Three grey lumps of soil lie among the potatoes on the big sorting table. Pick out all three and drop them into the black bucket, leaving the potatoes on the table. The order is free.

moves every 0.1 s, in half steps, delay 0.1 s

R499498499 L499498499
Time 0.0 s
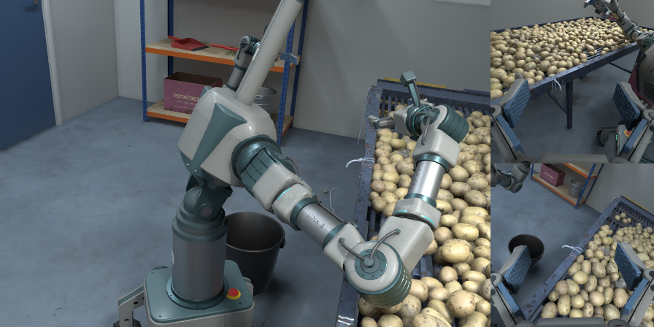C526 R592584501487521597589460521096e563623398 L540586629555507417416503445096e483656660

R496492499 L497492497
R494482497501500499500e510500509 L494480497501500499500e499484499
R493468496e512492514 L493466499e497470497
R491454495e512480516 L491456498e496460496
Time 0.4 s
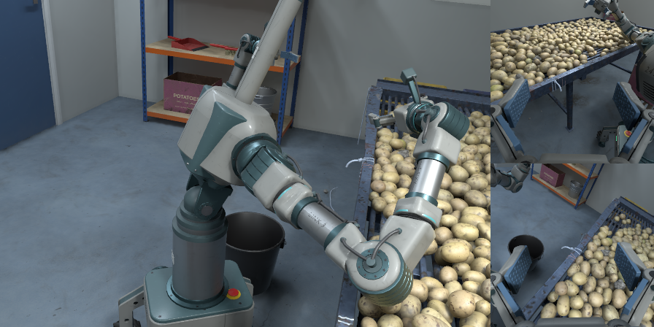C526 R591580501487520597589460521096e564622399 L540582628555507417416504445096e483652660

R494446497e517474520 L494448497e493450499
R499442499499500499500e518470522 L499442499500500500500e492444500
R499446499e514468518 L499446499e493446499
R499454499e505466512 L499452499e493454496
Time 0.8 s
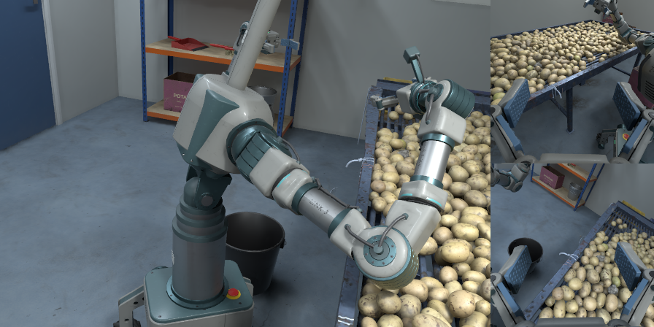C526 R591568501487521597589459521096e567615403 L539571628555507417416504446096e481640660

R499458499e502468510 L499456499e494458495
R499458499e502466510 L499456499e494458495
R500456500e503466511 L499454499e494456497
R500458500e502468510 L499458499e494458497
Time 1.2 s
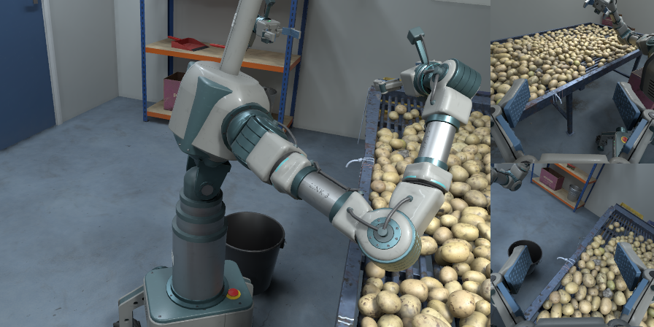C526 R591558501487521597589459521096e567607405 L539560628555506417416504445096e480630660

R499462499e500470508 L500462500e494460495
R499458499e499468510 L500458500e494458495
R501454499e502464513 L499454499e493452496
R500456500500500503500e502464513 L501456499e493454496
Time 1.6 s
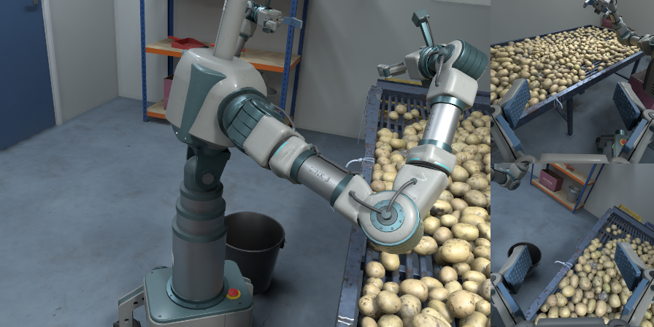C526 R591549501487521597589459521096e567599407 L539552628555507417416504445096e478621659

R503466500e498468509 L503464500e491460495
R503478500e496478507 L503476500e493470493
Re500492508 L501488499499500501500
R500496500
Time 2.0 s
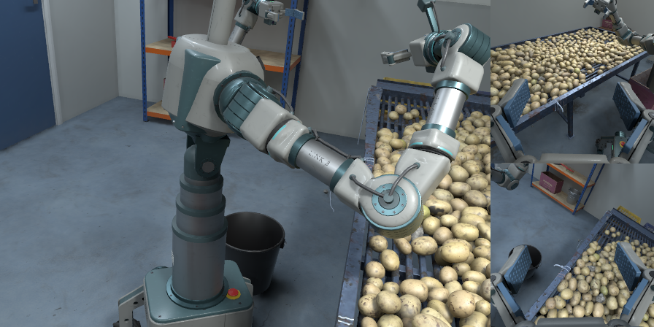C526 R592546501486521597589460521096e566595408 L540548628555506416416503446096e477615657

hold
hold
L496494499
L497496497
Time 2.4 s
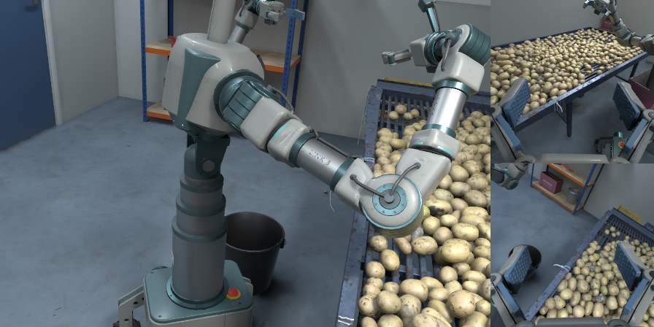C526 R592546501486521597589460521096e566595409 L540548629555506416416503445096e477615657

L514506488504498501500
L535518473507498501500
L556526459510500501500
L568534451513500501500
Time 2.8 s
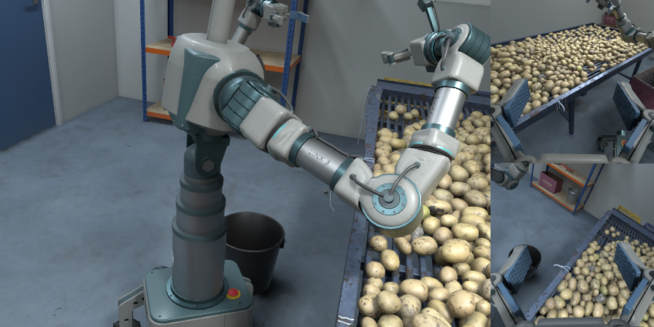C526 R592546501487521597589460521096e566595409 L548552624555511417416505445096e479614658

L575538443516498501500
L579542442517498502500
L582542442518498500500
L582542442518496500500
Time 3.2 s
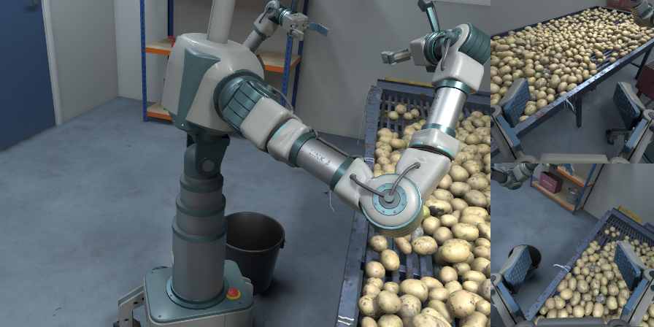C526 R592546501487521597589460521096e566595409 L565561612555522419417511446096e486612658

L582542442517496502500
L580542443517498502500
L582542442520498502500
L582540442520498502500
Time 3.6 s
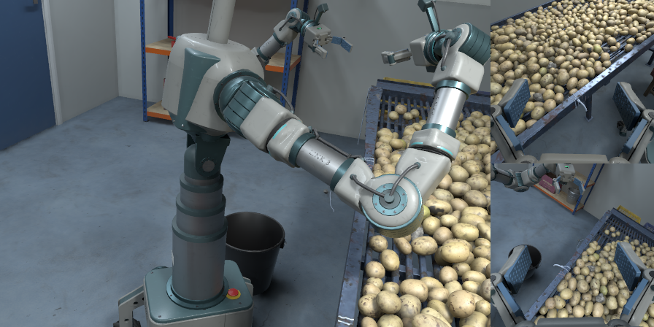C526 R592546501487521597589460521096e566595408 L583571599555533424417516447096e500610655

L582540442519498503500
L582542442519498503500
L583542443520500502500
L583540443520500502500
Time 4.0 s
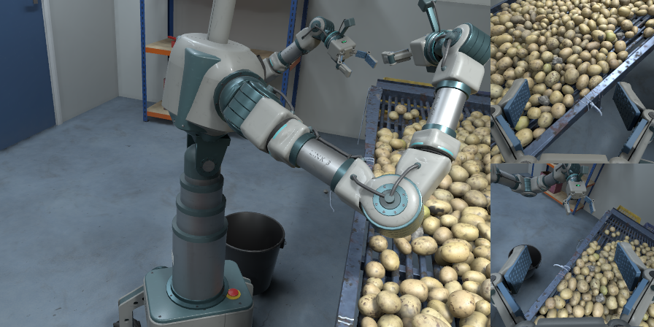C526 R592546501487521597589460521096e566595408 L602581586554545429416521450096e517609648

L582540445520498505500
L580540443520498505500
L580542443519500503500
L582542445519500503500
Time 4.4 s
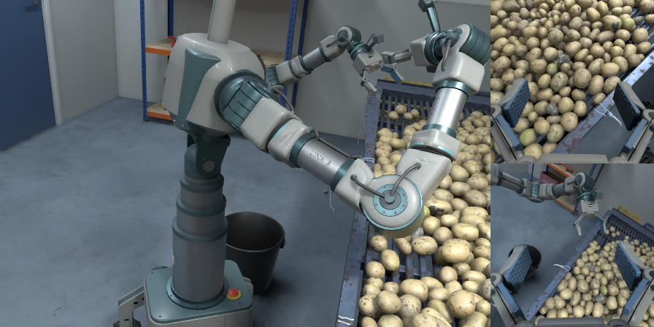C526 R592546501487521597589460521096e566595408 L620590574551556435415525454096e532605637

L583542446519500503500
L582542445516500503500
L579546445516500503500
L576550448516500503500
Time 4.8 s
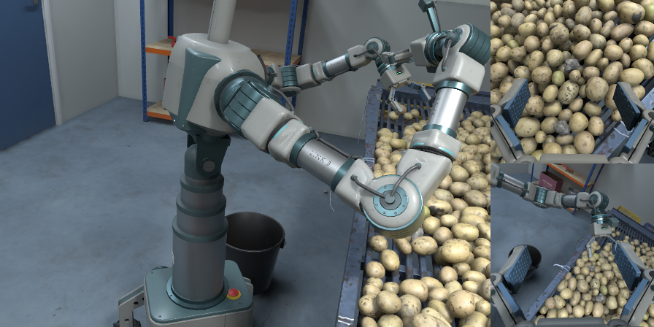C526 R592546501487521597589460521096e566595408 L638601561548566442413527459096e545600622

L565556454514500502500
L553562462513500504500
L537558474510500501500
L519546485
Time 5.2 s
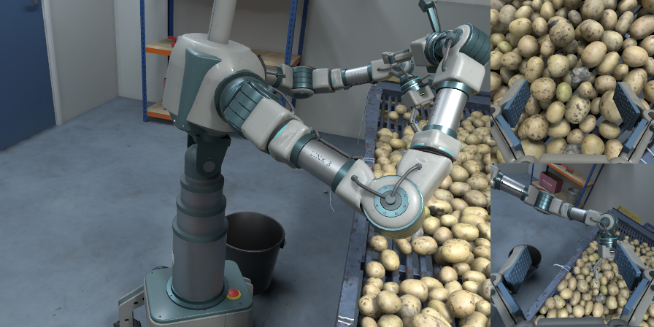C526 R592546501486521597589460521096e566595408 L650615552545572448412528463096e553597608

L505528494
L499508499
L497498500
hold
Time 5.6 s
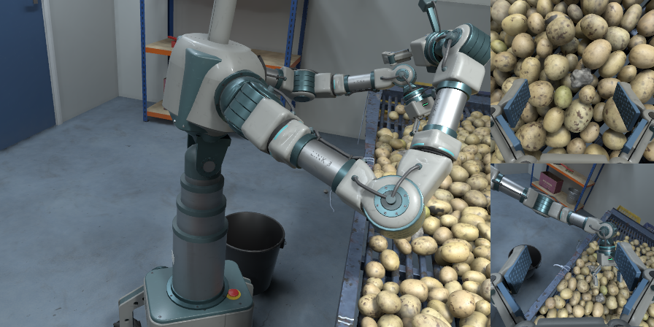C526 R592546501487521597589460521096e566594409 L651618552546572448412529462096e553599606

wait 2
L496494502e504504487
L494492500e504504490
L494494500
hold
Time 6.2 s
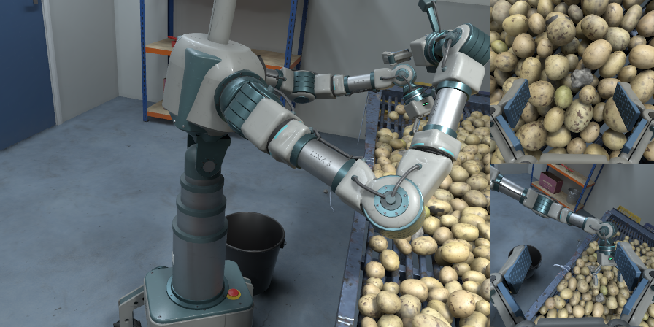C526 R592546501486521597589460521096e566595409 L651618551546572448412529462096e553600606

hold
hold
L503510494500496500460
L509526487501492499460
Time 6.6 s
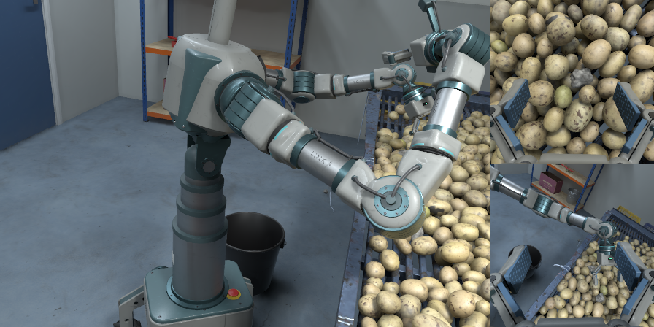C526 R592546501486521597589460521096e566595409 L652620551547572449413529461092e553600605

L513538482503488497460
L513542482504486496467
L511544485503488497500
L505544491501492496500
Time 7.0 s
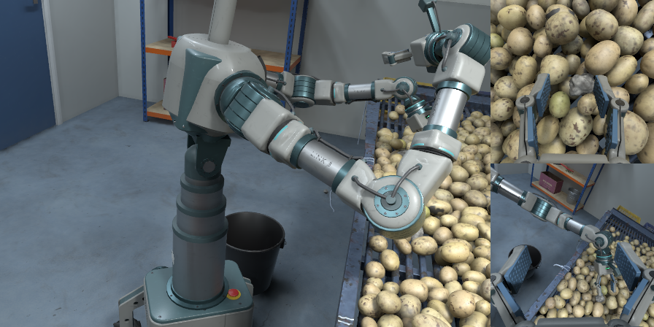C526 R592546501486521597589460521096e566595409 L655628547552573455417531454053e553604601

L500542497
L497538500
L497530500
L496526502
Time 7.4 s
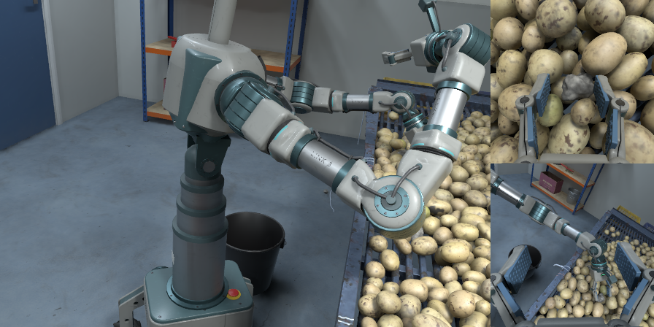C526 R592546501487521597589460521096e566595409 L655638547554572456418532453053e552608600

L496520502
L497514503
L497506500
hold
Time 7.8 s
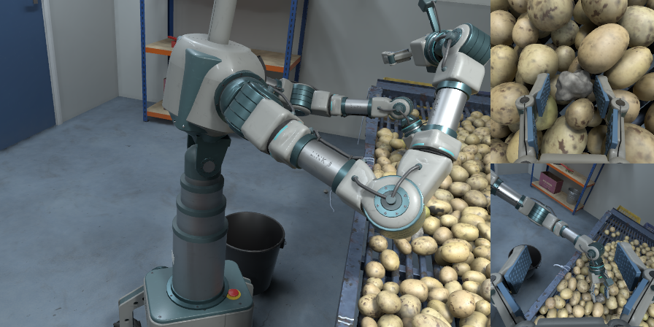C526 R592546501487521597589460521096e566595409 L655641547554572456418533453053e551609600

R499498501
L497502503500500500460
L497502503500500500460
L499500501501498501460
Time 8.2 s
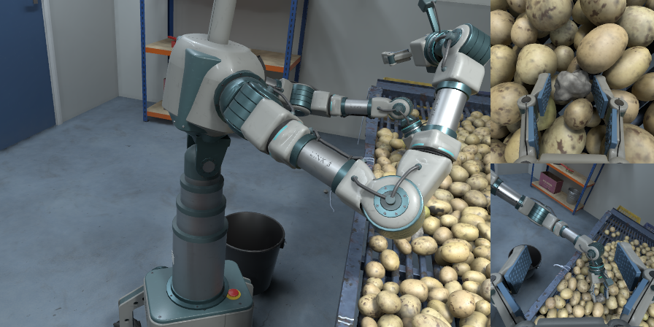C526 R592546501486521597589460521096e566595409 L655641547554572455418532453042e551609600

L499502501501498501460
L499502501501500499490
L499502501501500499490
L499502501500500500490
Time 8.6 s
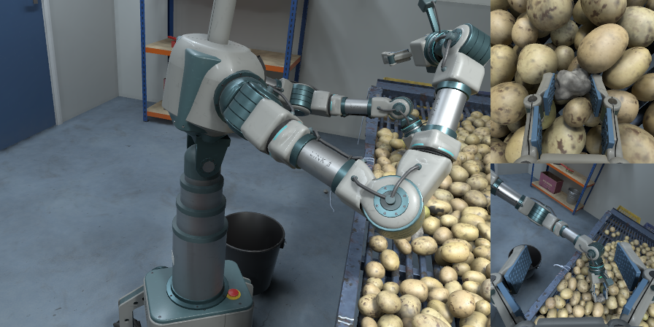C526 R592546501486521597589460521096e566595409 L655641547554572456418532453041e551609600

hold
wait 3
L499498501
L499492501
L499488501
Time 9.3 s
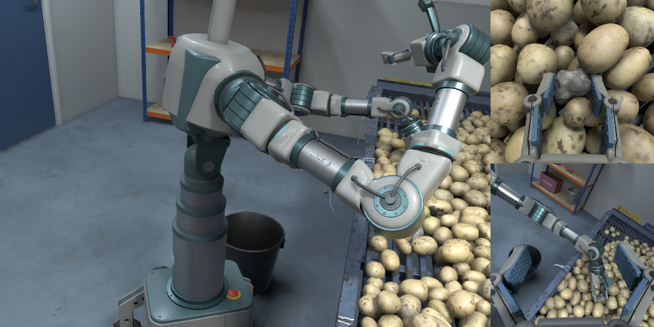C526 R592546501486521597589460521096e566595409 L655641547553572456418532453041e551609600

L497482503
L496480502
L496480502
L496480502
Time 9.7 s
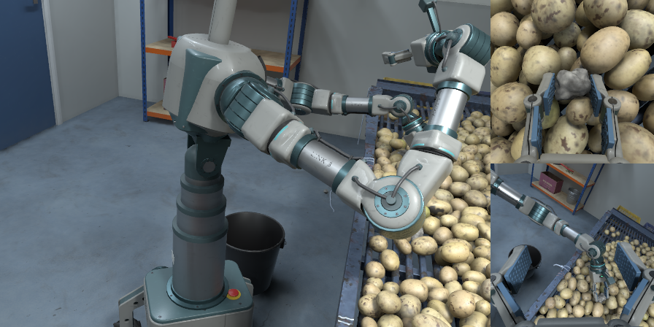C526 R592546501486521597589460521096e566595409 L655638547554572456418532453041e552608600

L496480502
L497478500
L497474500
L496460502
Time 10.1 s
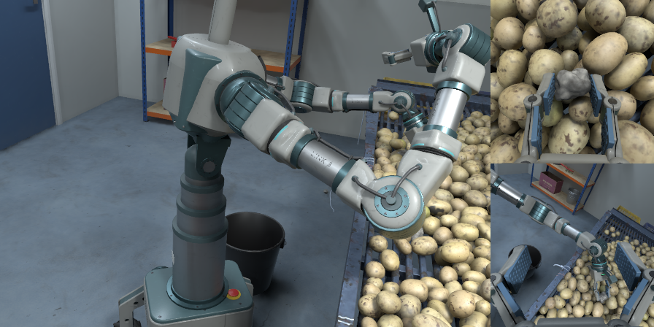C526 R592546501486521597589460521096e566595409 L655634547554572456418532453041e552606601

L495446503
L489428512500498500500
L480420528499496501500
L463430553497492503500e488488543
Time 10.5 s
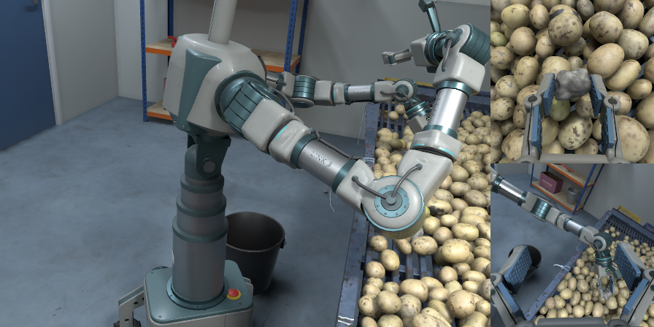C526 R592546501486521597589460521096e566595409 L654622548554572457419532452041e553600605

L449452575497488506500
L441476587495488506500
L437492591495488506500
L436498593496486507500
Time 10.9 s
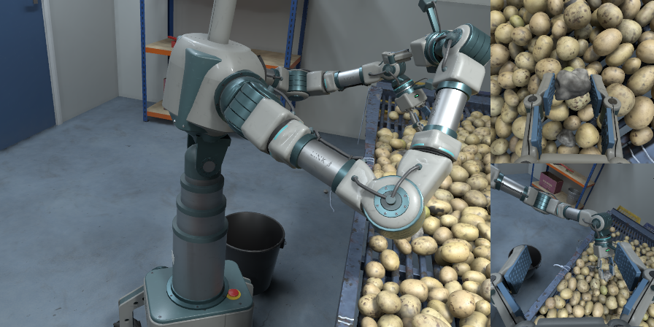C526 R592546501486521597589460521096e566595409 L644613564556572459422529444041e545603621

L436498593496486507500
L437498591495486506500
L436498593495484506500
L436498596495484509500
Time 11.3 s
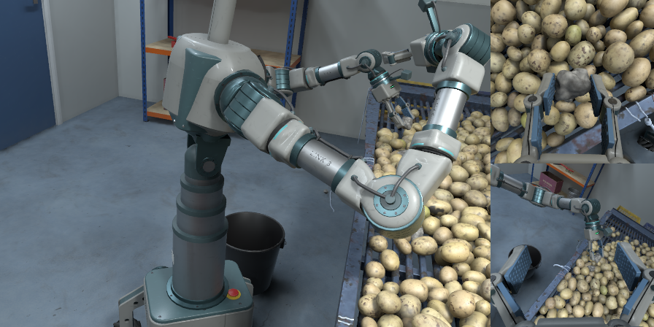C526 R592546501486521597589460521096e566595408 L631613584557573463428524435041e531606637

L436500593495484509500
L436506593495484506500e432512549
L434510591495484506500
L433520587495482506500
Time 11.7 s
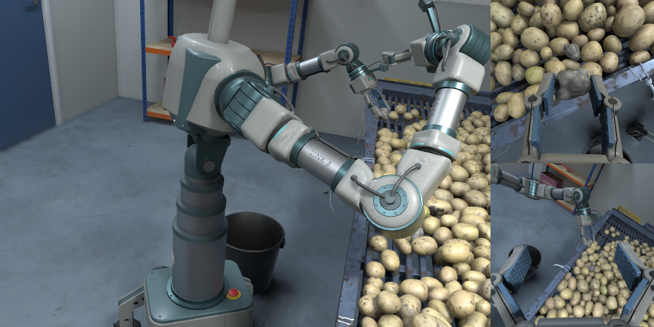C526 R592546501486521597589460521096e566595408 L617614604558575468436518426041e516608649

L431528583495482506500
L431542577493482507500
L432552573493482507500
L434562565495482506500
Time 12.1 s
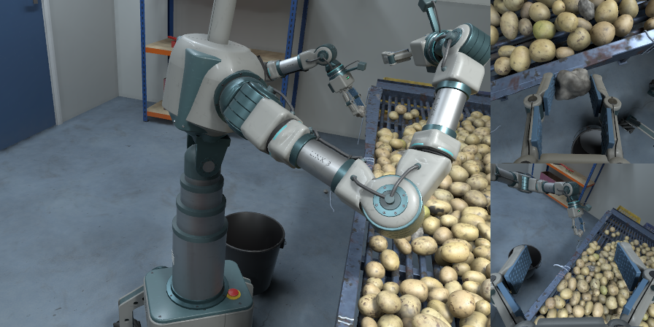C526 R592546501486521597589460521096e566595408 L603621621559576473446512417041e497608657

L435568555493484505500
L437576546493482505500
L440584540493482505500
L442586531495482506500
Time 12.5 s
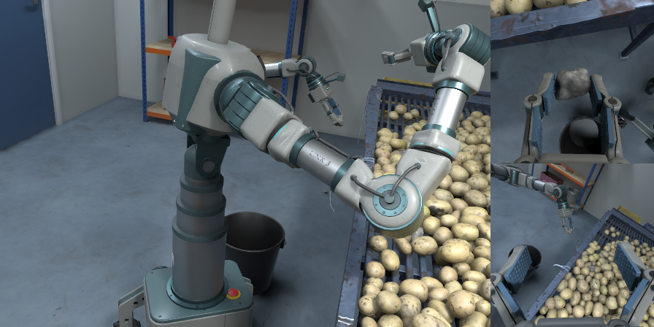C526 R592546501486521597589460521096e566595408 L590637633560577477457507410041e478607661

L443590527495482506500
L447590523493482505500
L446590521493482505500
L446588521495482503500
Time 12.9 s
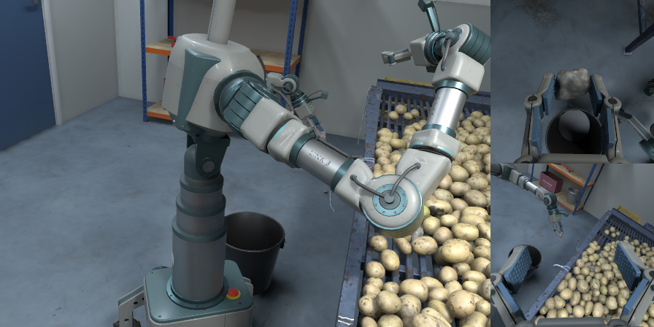C526 R592546501486521597589460521096e566595409 L579657639560578482469501405041e466605661

L447590520495482503500
L447592517493482505500
L447592517495482506500
L447592514496482504500
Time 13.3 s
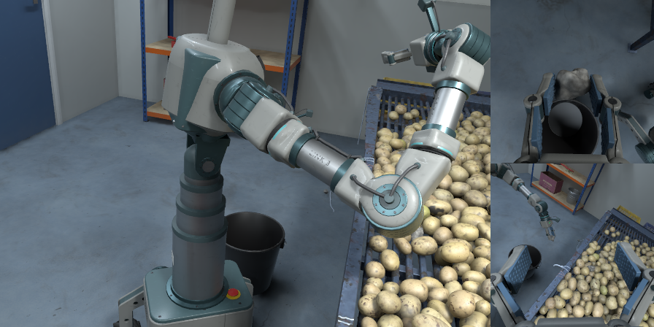C526 R592546501486521597589460521096e566595409 L568677643560579486482496402041e460607660

L447592511495482503500
L448594510495482503500
L450592511495482503500
L449594508495482503500
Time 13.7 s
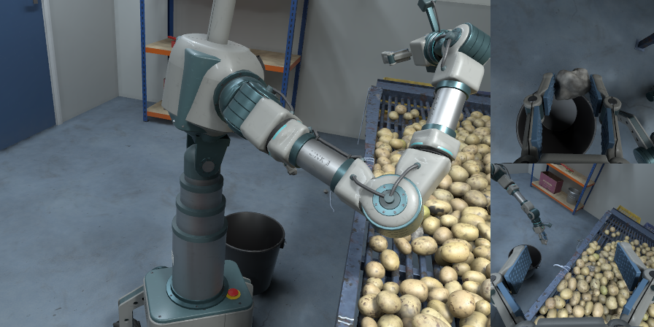C526 R592546501486521597589460521096e566595409 L555701647559580491497491400041e456614656

L449594508495482503500
L451592507496484502500
L449592506496484502500
L451594504495484503500e502546467
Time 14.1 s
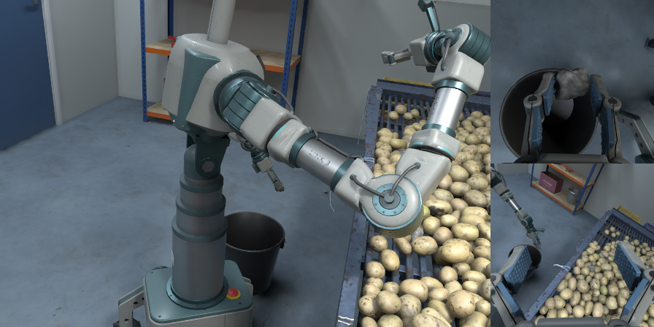C526 R592546501487521597589460521096e566595409 L545722648559581495509487401041e453624649

L452594505495484503500e514544472
L451596504497484503500e526538477
L450596501497484503500
L455588502496486502500
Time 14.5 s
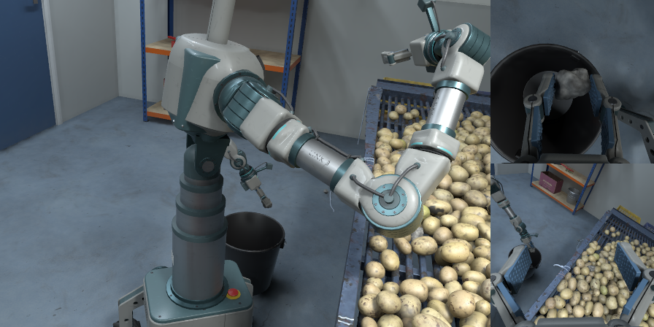C526 R592546501487521597589460521096e566595409 L535741649558582498520484403041e458633644

L455582505497490503500
L464566508
L472548504500498503500
L485524502
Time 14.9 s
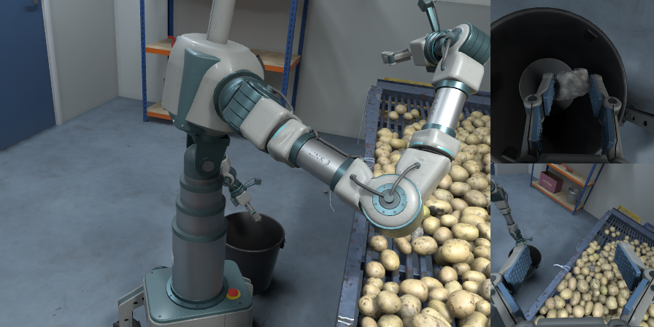C526 R592546501487521597589460521096e566595409 L527757650557582500525482405041e469639640

L494506500
L499498499500500500500
L499496499
hold
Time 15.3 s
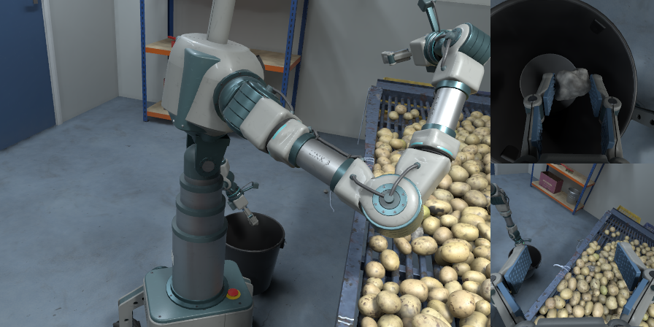C526 R592546501487521597589460521096e566595409 L526759651557582500526482405041e470640640

hold
hold
L501496499
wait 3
R499522483493510505500 L500498497500500500540
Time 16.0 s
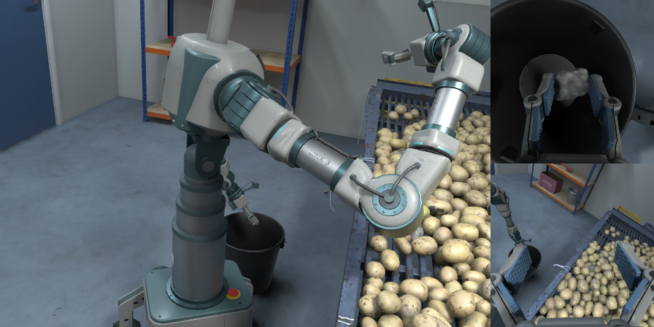C526 R592546501486521597589460521096e566595409 L526759651557582500526482405041e470639640

R502546467488520508500 L499498499500500500540
R503558457484526509500 L499496499500500500540
R505562456481528512500 L497492500500500500536
R505564459480530514500e423474448 L490472499
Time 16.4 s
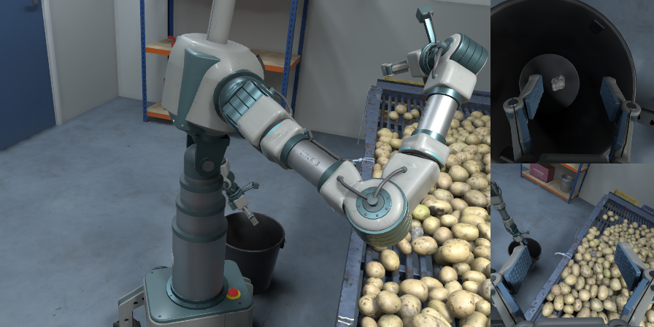C526 R593558493502531595595469508096e551591396 L526759651557582500526482405096e470639640

R503562460480530514500e443500468 L479448500
R501560463481530512500 L470426500e420448533
R502558464482528514500 L469414499e403448521
R503546470485524514500 L474420499500500497500e402464495
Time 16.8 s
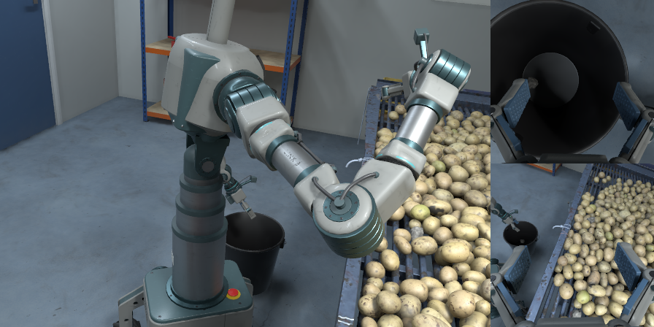C526 R594571486518544588597478491096e542597392 L521746651556583500526482405096e453630645

R500532476491520510500 L481436497e412486475
R500526482491516508500 L484446499
R502526483491514508500 L483448501
R502534477491520510500 L477436501
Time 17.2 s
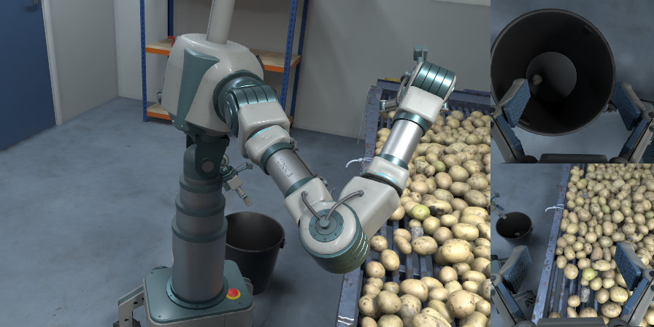C526 R595578481526551582596484479096e539602392 L517734651557582500526482405096e437626641

R502546467488526513500 L470422500
R502554462487530518500 L472424499
R502556462487532518500 L477436498
R505560461487532518500 L486460501
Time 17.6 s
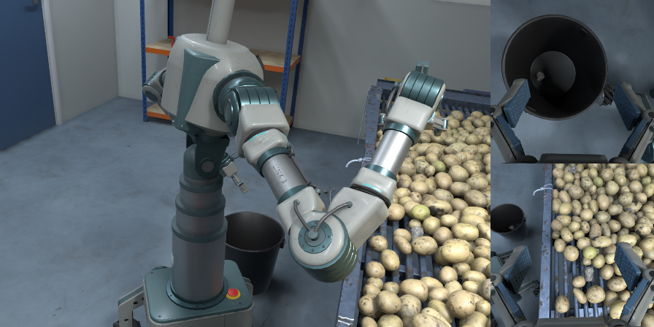C526 R595588475535560572592492463096e534609393 L512720651557582500525482405096e426616641

R503560460487532518500 L494484500
R502558462488530516500
R504556463491528516500
R501538474493520510500
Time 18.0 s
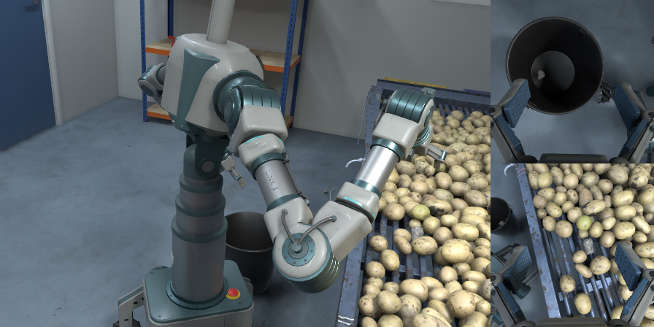C526 R597601466542570558582499443096e528615394 L511717651557582500525482405096e425614641

R499514489
R497500497
hold
hold
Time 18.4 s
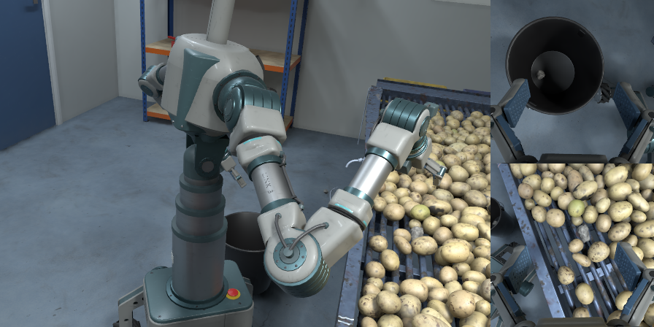C526 R597605464543572554578500438096e527616394 L511717651557582500526482405096e425614641

hold
L497498500
R497494500
hold
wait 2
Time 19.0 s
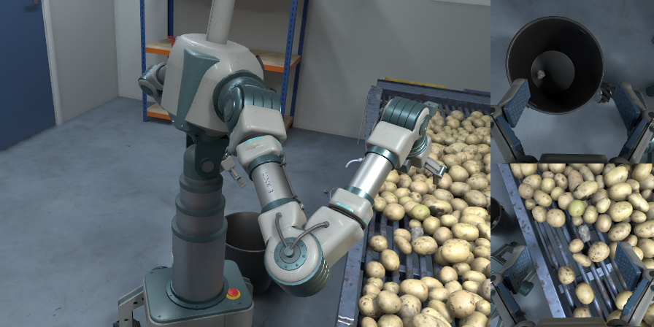C526 R597604464543572554578500438096e527615394 L510717651557582500526482405096e425614641

R513516504499500501500
R530534508497498503500
R542550513496498504500
R546560514493498505500
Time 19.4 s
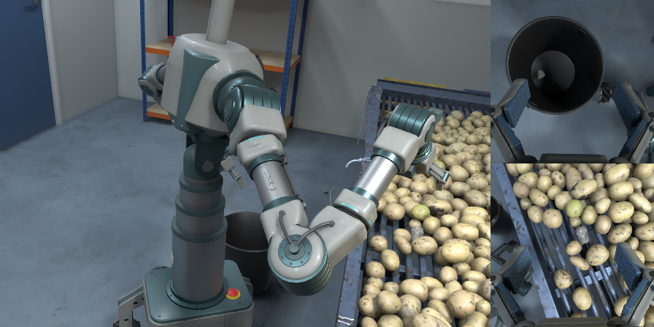C526 R604613467540575553579501439096e529613393 L510717651557582500526482405096e425614641

R543566515493496505500
R536562514495496503500
R525552511
R513540509497500500500
